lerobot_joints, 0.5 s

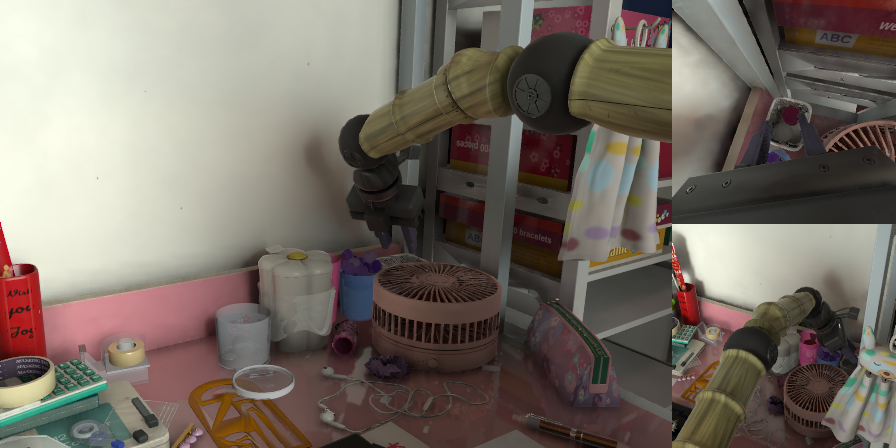R joints -50 79 -13 35 -27 56 83, 655 454 117, 56 -22 -80, -36 -93 0, 37. Torso joints 715. Camera -336 426 394, 96 13 -24, 14 -99 2
{"j1.pos": -50.3, "j2.pos": 78.8, "j3.pos": -12.9, "j4.pos": 35.0, "j5.pos": -26.6, "j6.pos": 56.3, "j7.pos": 83.4, "grip.pos": 34, "t1.pos": 714.6}

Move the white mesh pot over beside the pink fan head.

{"j1.pos": -51.3, "j2.pos": 83.1, "j3.pos": -16.3, "j4.pos": 30.8, "j5.pos": -28.5, "j6.pos": 57.2, "j7.pos": 87.6, "grip.pos": 34, "t1.pos": 714.7}
